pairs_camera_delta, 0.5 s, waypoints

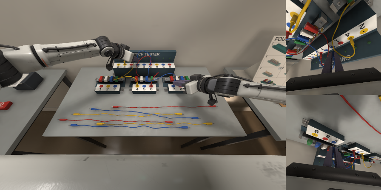R 198 -74 567, -35 -18 92, -89 37 -27, 10. L -41 -230 616, 44 -13 89, -82 -47 34, 9. Base. Head 0 54. Camera 492, 0 -58 -81

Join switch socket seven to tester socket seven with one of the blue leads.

R: position x=+4 y=+18 z=+23 rotation rx=-1.6 ry=+0.3 rz=+0.4 grip=-10 | L: position x=-3 y=+20 z=+24 rotation rx=-0.9 ry=-0.9 rz=+0.7 grip=-9 | base forward=+0 left=+0 turn_left=+0.0 | head pan=-0.1 tilt=-0.1
